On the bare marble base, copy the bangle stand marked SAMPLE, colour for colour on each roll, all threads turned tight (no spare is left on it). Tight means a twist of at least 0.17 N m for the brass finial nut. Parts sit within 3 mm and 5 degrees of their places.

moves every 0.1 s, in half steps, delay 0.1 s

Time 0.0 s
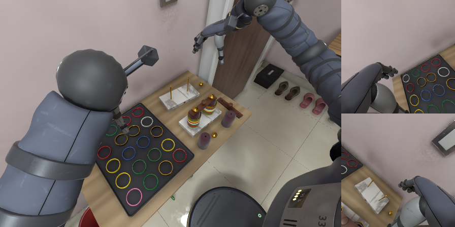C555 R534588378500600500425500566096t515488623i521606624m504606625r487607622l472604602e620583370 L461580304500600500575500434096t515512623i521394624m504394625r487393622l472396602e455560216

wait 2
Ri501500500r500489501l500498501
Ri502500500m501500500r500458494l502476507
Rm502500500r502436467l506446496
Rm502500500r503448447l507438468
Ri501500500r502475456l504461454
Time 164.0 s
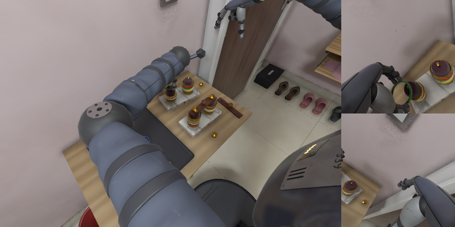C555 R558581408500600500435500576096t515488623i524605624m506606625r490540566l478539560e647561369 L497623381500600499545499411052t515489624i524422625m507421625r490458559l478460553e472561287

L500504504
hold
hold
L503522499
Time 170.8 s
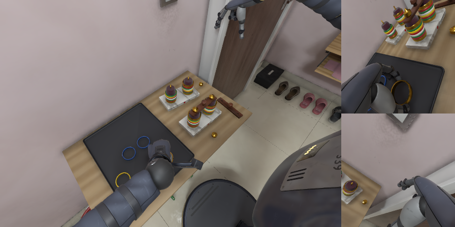C555 R558580408500600500435500576096t515488623i524605624m506606625r490540566l478539560e647561369 L493646304500600501512501401053t515489624i524422625m506421625r490460561l479460555e444572219

L506458598500494500500e503484595
L506458596500494500500
L506458596500494500500
L506460596500494500500
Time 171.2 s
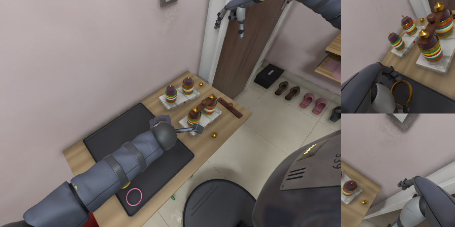C555 R558580408500600500435500576096t515488623i524605624m506606625r490540566l478539560e647561370 L494637325500600501516501401053t515490624i524422625m506421626r490459559l479460554e445569239

L506458596500496500500
L506458596500496500500e526476581
L506462596500494500500e531478579
L508464599502494501500e539484578
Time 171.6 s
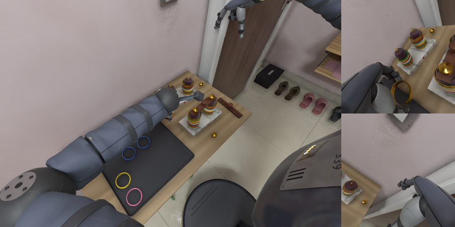C555 R558580408500600500435500576096t515488623i524605624m506606625r490540566l478539560e647561369 L495629344500600500519500402053t515490624i524422625m506421626r490459559l479460554e450565257

L508470599502494501500e544486575
L507478601502494501500e549488573
L507488601502494501500
L506498596500494500500
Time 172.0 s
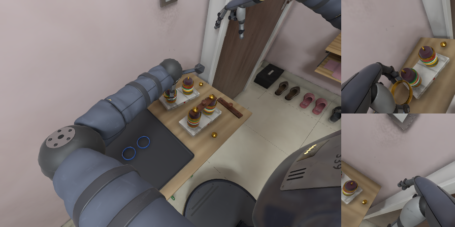C555 R558580408500600500435500576096t515488623i524605624m506606625r490540566l478539560e647561369 L497622369500600500524500403053t515490624i524422625m506421626r490459559l479460554e459561274

L505508574
L501512548502498501500
L499510522
hold
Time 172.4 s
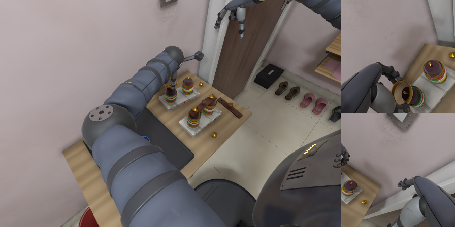C555 R559581409500600500435500576096t515488623i524605624m506606625r490540566l478539560e647561370 L498624383500600499526499403053t515490624i524422625m506421626r490459559l479460554e471563286

hold
L498500499
L500502500
L497518501
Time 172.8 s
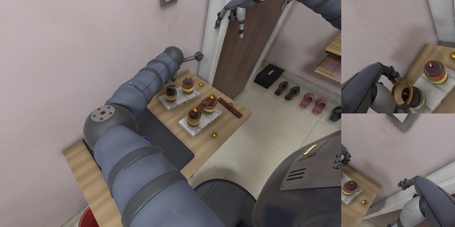C555 R558580408500600500435500576096t515488623i524605624m506606625r490540566l478539560e647561369 L498624384500600500526500404053t515490624i524422625m506421626r490459559l479460554e472563287

L496536500
L496548498
L500548500e511518505
L500540500e509514504
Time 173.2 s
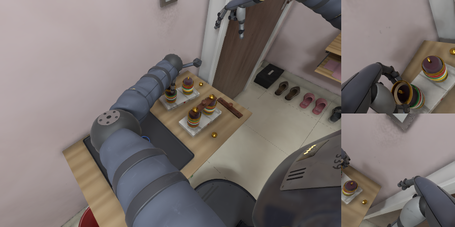C555 R558580408500600500435500576096t515488623i524605624m506606625r490540566l478539560e647561369 L497632384500600500526500404053t515490624i524422625m506421626r490459559l479460554e473567286

L500524500
Lt499493500
L500502500
hold
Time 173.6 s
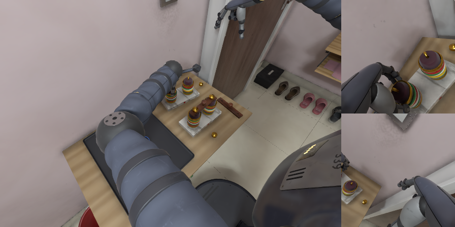C555 R558580408500600500435500576096t515488623i524605624m506606625r490540566l478539560e647561370 L497637384500600500526500404053t514489624i524422625m506421626r490459559l479460554e474569287

hold
Lt500495500i499503500m501502500
Lt500498500i500501500m500501500
Lt500501500i500499500m500499500
Lt500502500i500498500m500498500
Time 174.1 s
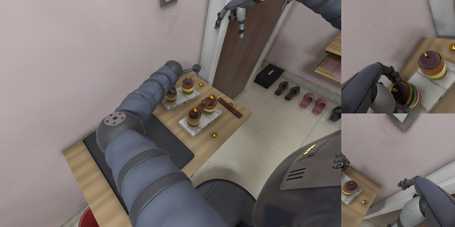C555 R558580408500600500435500576096t515488623i524605624m506606625r490540566l478539560e647561370 L497637384500600500526500404054t513490624i524421626m506421626r490459559l479460554e474570287

Lt500503500i500496500m500496500
Lt500504500i500495500m500495500
Lt501503500i500494500m500495500r500500502l500500502
Lt501500500r500500504l500502503
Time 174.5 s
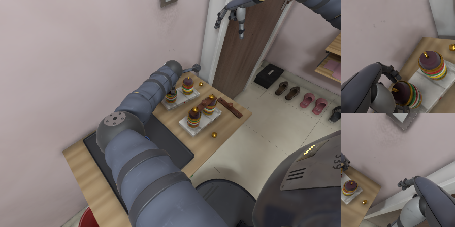C555 R558580408500600500435500576096t515488623i524605624m506606625r490540566l478539560e647561370 L497637384500600500526500404062t513493624i524417626m506416626r490459559l479460554e474569287

L501496498
L501476498t501499500r499499503l501501503
L500452500r499500502
L498446499r500500502
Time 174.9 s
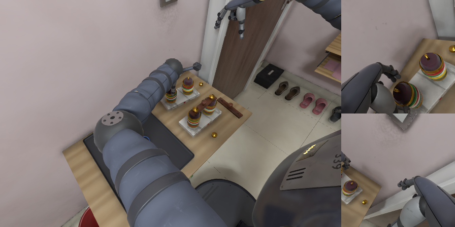C555 R558580408500600500435500576096t515488623i524605624m506606625r490540566l478539560e647561370 L497633384500600500526500404064t514493624i524414626m506414626r490459563l479462557e474569287

L500454500l500500501
L500474500r500501501l500500501
L500490500r500501501
hold
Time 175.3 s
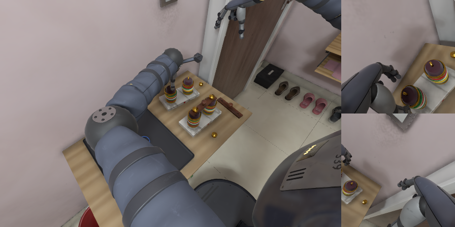C555 R558580408500600500435500576096t515488623i524605624m506606625r490540566l478539560e647561370 L497626384500600500526500404064t515493624i524414626m506414626r490459565l479462559e472564286

hold
Rt500504501i500493501m500496500 L485492478
Rt500512501i500485501m500488500 L470482454e455484463
Rt500511501i500486501m500488500 L455472433e438476443
Rt500513500i500489500m500488500 L445468420e432478430
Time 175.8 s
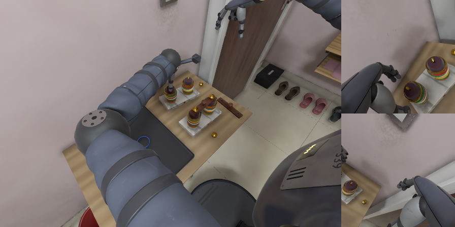C555 R559581409500600500435500576092t515492624i524598626m506602625r490540566l478539560e647561369 L494624379500600500526500404064t515493624i524414626m506414626r490460566l479462559e467562282

Rt500512500i500489500m500488500 L439466413e433476419
Rt500513500i500489500m500488500 L440464411
Rt500513500i500489500m500488500 L442464412
Rt500511500i500490500m500488500 L442464412
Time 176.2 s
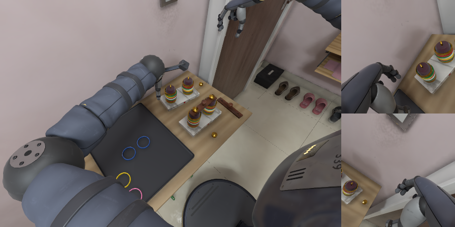C555 R558580408500600500435500576065t515506624i524584626m506588625r490540566l478539560e647561369 L483617363500600501527501404064t515493624i524414626m506414626r490460566l479462559e452557265

Rt500509500i500495500m500493500 L441462414e461472407
Rt500502500i500496500m500495500 L441464414e469470406
Rt500502500m500497500 L442464412
Rt500502499i500497499 L442464412
